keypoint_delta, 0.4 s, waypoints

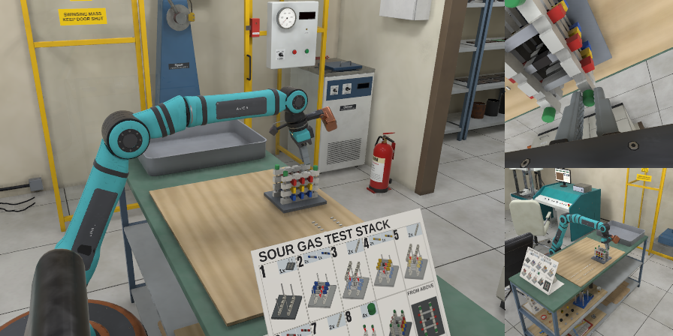R 190 612 1518, 26 97 5, -17 0 98, 14. Base. Camera 758, 0 39 92, 100 -1 0

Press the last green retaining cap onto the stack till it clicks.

R500500499502500488497500512 B500500500
